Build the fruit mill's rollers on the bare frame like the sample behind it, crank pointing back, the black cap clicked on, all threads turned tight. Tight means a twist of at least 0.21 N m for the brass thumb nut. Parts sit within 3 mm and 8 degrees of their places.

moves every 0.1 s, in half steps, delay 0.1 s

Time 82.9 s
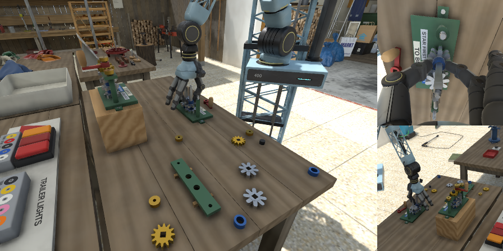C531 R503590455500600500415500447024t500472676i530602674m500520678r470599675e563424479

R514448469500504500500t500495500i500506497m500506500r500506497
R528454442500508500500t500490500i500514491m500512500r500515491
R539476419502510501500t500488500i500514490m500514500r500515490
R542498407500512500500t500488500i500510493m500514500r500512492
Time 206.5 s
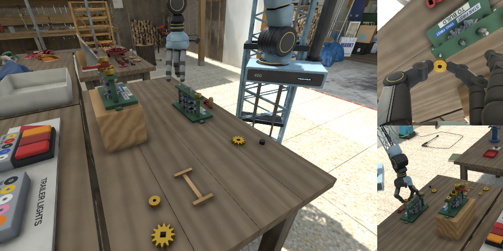C531 R490565480500600500490500400022t500476675i530595676m500521677r470595676e574417495

hold
R501500498
hold
hold
R500500500
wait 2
R500518500e486504502
R501534498
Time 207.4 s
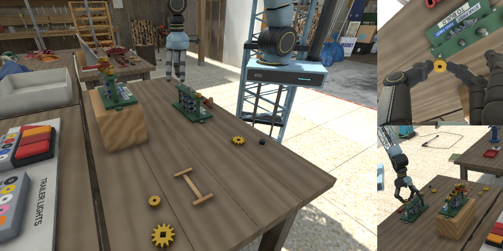C531 R490565479500600500490500401022t500476675i530595676m500521677r470595676e574418495

R500540500
R501532498
R502522501
R502518501
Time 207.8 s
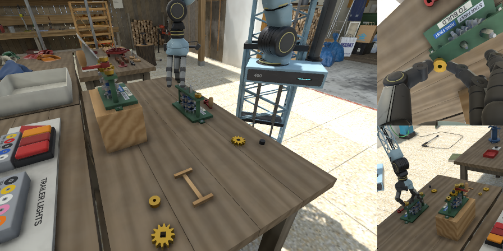C531 R490572479500600500490500401022t500476675i530595676m500521677r470595676e569419494

R502514501
R502512501
hold
hold
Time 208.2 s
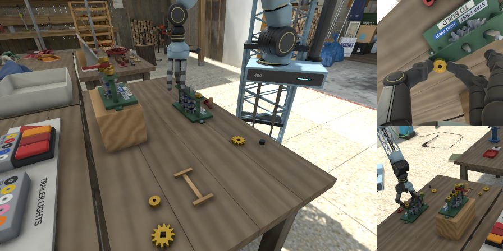C531 R490575479500600500490500401022t500476675i530595676m500521677r470595676e567420493

hold
R502502501500538500500
R502502501500576500500
R503502499500594500500
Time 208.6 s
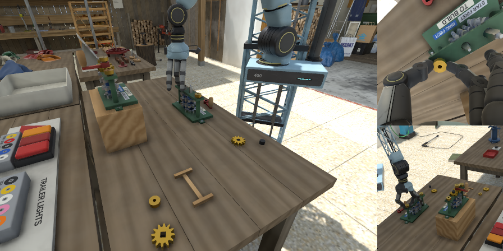C531 R490575479499600500481500402022t500476675i530595676m500521677r470595676e567420493

R503502499501594498500
R503502499501596498500
R503502499500596500500
R503502499500596500500
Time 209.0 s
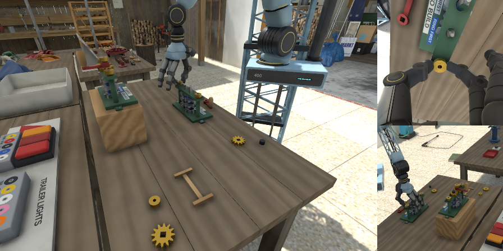C531 R490575479500600500424500435022t500476675i530595676m500521677r470595676e567421488

R503502499500596500500
R501502498500596500500
R503502499500598500500
R502502496500600500500
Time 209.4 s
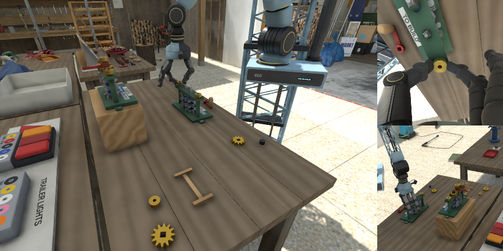C531 R490575479500600500400500497022t500476675i530595676m500521677r470595676e568421483

R502502496500600500500
R501502498500600500500
R501502498500600500500
R502502496500600500500
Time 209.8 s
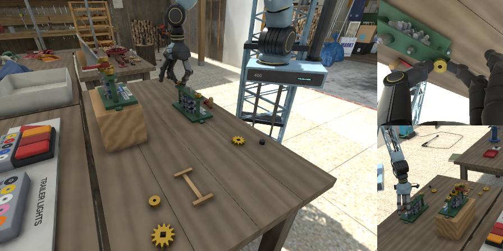C531 R490575480500600500422500563022t500476675i530595676m500521677r470595676e570422477

R501502498500600500500
R501502498500602500500
R499502497500604500500
R499502497500606500500
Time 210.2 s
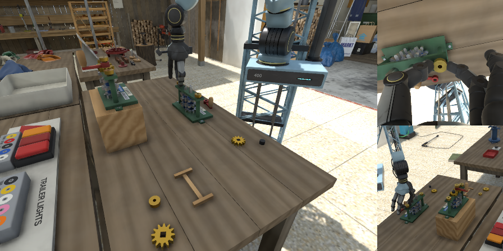C531 R490576479500600500483500598022t500476675i530595676m500521677r470595676e571424470

R499500497500606500500
R501502498500604500500
R499502497500600500500
R499500497500568500500
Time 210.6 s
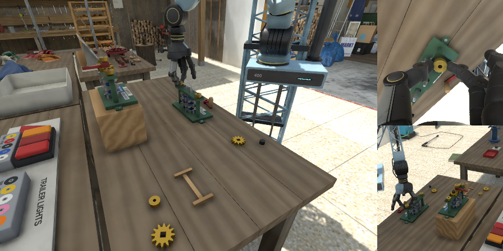C531 R490576479500600500554500584022t500476675i530595676m500521677r470595676e572428459

hold
hold
hold
Rt500507498m500488496
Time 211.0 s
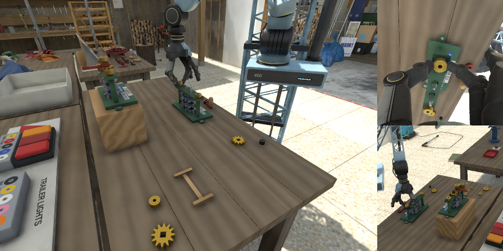C531 R490576479500600500577499564022t500476675i530595676m500521677r470595676e573430454

R501502498500496500500t500501500m500499500
R501502498500488500500t500499500m500501500
R501500498500478500500
R500500500500446500500t500499500
R500500500500416500500t500499500m500500499
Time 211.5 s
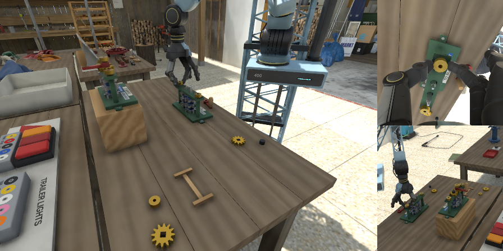C531 R490576479500600501571499570026t500475676i530595676m500524678r470595676e573430455

R499500502498398499500t500495500m500503500
R500500500498396499500t500494500i500514492m500505500r500514493
R500498500499396502500i500517491r500517491
R502498501500398500500i500517490m500502500r500516490
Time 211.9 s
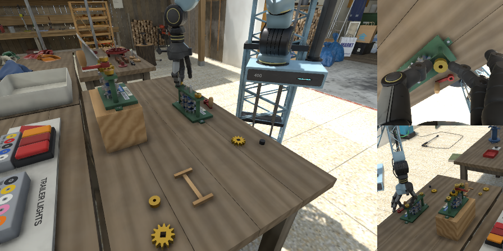C531 R490576479500600500512500599033t500471676i530598675m500527678r470599674e571426466

R500498500500400500500t500499500i500516489r500515489
R498500499500402500500i500512490r500512491
R500500500500402500500i500509492
R502500501500400500500i500504496r500505496
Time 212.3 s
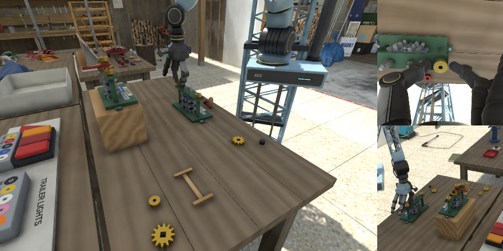C531 R490576479500600500443499582037t500469676i530621661m500529678r470619661e570423475

R500500500498400499500i500503497
R500498500498402499500i500503497
R502498501500404500500r500501499
R502500501500406500500i500503497
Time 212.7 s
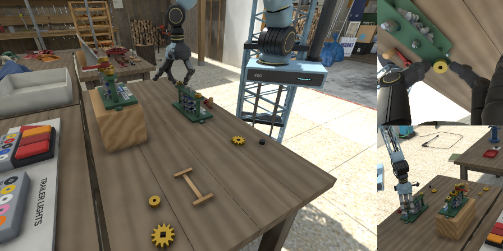C531 R490575479500600500403500525037t500469676i530618662m500529678r470624658e569422482

R500500500500406500500i500503497
R500498500500406500500
R500498500500404500500i500505496
R500500500500404500500
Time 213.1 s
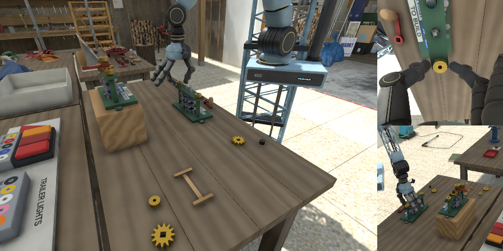C531 R490575479500600500409500458037t500469676i530616665m500529678r470624657e568421487

R500500500500406500500i500506495
R500500500500406500500i500505496
R500500500500406500500i500504496
R499500502500406500500
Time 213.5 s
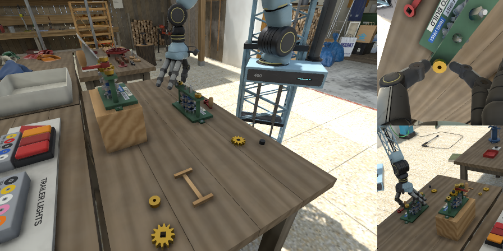C531 R490575479500600500457500410037t500469676i530621660m500529678r470624657e567420492

R500500500500432500500
R500498500500468500500
hold
R500500500
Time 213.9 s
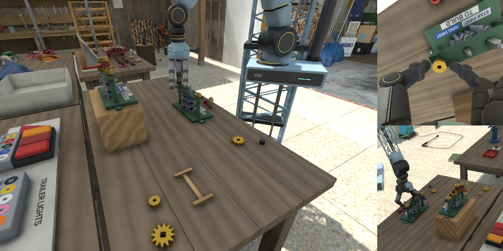C531 R490575479500600500504500400037t500469676i530624657m500529678r470624657e566420495

hold
hold
R500500500500504500500t500502500m500498500
Rt500505500m500495500
R500500500500504500500
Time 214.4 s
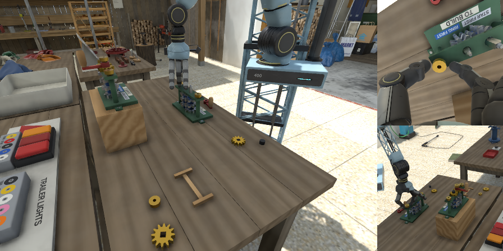C531 R490575479500600500503500400037t500469676i530624657m500529678r470624657e566420495

R500500500500506500500t500505500m500495500
R500500500500506500500t500505500m500495500
R500500500500506500500t500499500m500495500
R500500500500510500500t500499500m500495500
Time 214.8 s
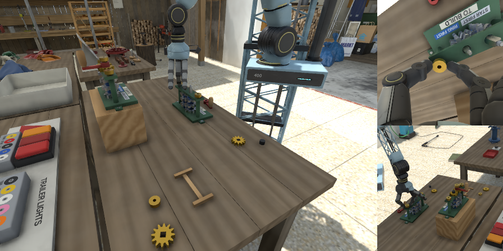C531 R490575479500600500499500400026t500473676i530624657m500523678r470624657e566420494

R501500498500520500500t500504499m500496499
R500500500500548500500t500510497i500495505m500489495r500494505
R500500500500578500500t500515495i500493506m500482492r500493506
R502500501500592500500t500515495i500493506m500481492r500492506
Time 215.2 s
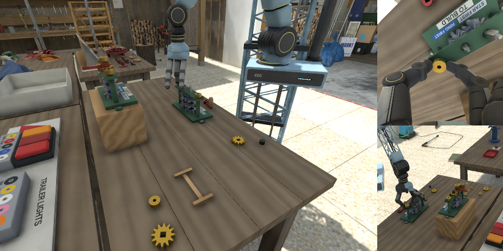C531 R490575479500600500482500402024t500474676i530624658m500521678r470623658e567420493

R502498501500594500500i500490508m500480492r500492506
R502498501500594500500i500494505r500492506
R503498499500596500500i500495503r500492505
R503498499500596500500i500497502m500480493r500492505
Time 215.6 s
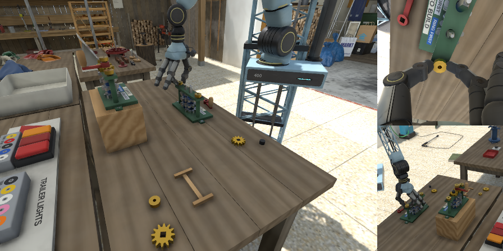C531 R490575479500600500424500434022t500476676i530612668m500521678r470613666e568421489

R503498499500594500500i500496502r500492505
R503498499500594500500i500495503m500480492r500492505
R504498500500594500500t500512496m500479492r500492504
R504498500500596500500i500495503m500480492r500492504
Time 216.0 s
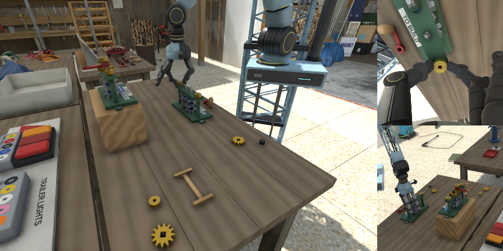C531 R490575479499600500400499497022t500476675i530606671m500521678r470603672e569421484

R504498500501596498500
R504498500499596497500
R504498500498598499500
R504498500500600500500
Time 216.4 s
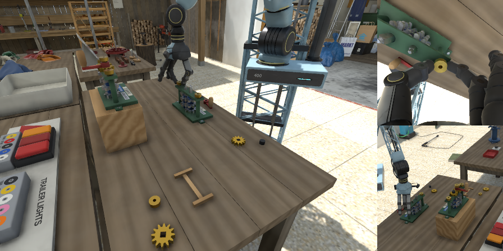C531 R490575479500600500421500561022t500477675i530602674m500522678r470596676e570422478

R504498500500600500500
R505498498501598498500
R507498499500598500500e510512454
R505498498500600500500i500499500m500478491r500499500
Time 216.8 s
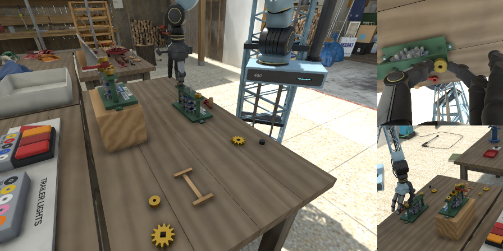C531 R490575479500600500481500598022t500477676i530601674m500522678r470596676e571424471

R507498499498602499500
R505498498498604499500
R505498498500604500500i500497501
R505498498501574498500
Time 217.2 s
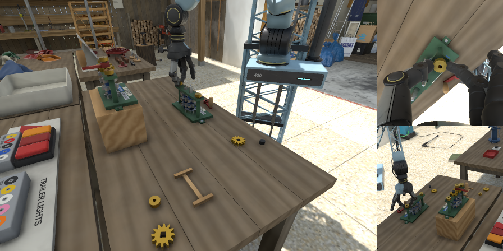C531 R490575480500600500551500586022t500476676i530600674m500521678r470595676e573427461

R505498498499534497500i500496502m500479492
hold
hold
R506498496500496500500t500509497i500499500m500487495
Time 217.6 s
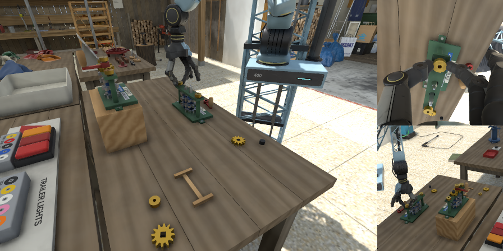C531 R490576480500600500577500563022t500475676i530596676m500521678r470595676e573430455

R506498496500494500500t500502499i500501500m500497499
R506498496500488500500t500499500i500501499m500501500
R503498497500476500500
R501500498500444500500m500501500
